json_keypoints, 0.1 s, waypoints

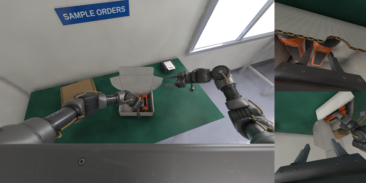R 579 -220 257, 32 71 -63, -90 43 3, 71. L 513 7 33, 42 0 -91, 0 100 0, 55. Base. Head 0 57. Camera 120 0 841, 54 0 -84, 0 -100 0
{"right": {"points": [540.8, -305.6, 332.1, 619.9, -239.7, 255.4, 537.9, -200.7, 258.3]}, "left": {"points": [462.2, 7.0, 141.8, 512.6, 44.5, 32.8, 512.6, -30.9, 33.0]}, "base": [0.0, 0.0, 0.000], "head": [0.000, 1.001]}

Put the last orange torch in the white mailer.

{"right": {"points": [541.0, -305.3, 331.6, 620.0, -239.4, 254.9, 538.0, -200.3, 257.8]}, "left": {"points": [459.6, 14.8, 196.9, 509.7, 52.4, 87.9, 510.3, -23.0, 88.2]}, "base": [0.4, 0.0, 0.000], "head": [0.001, 1.001]}
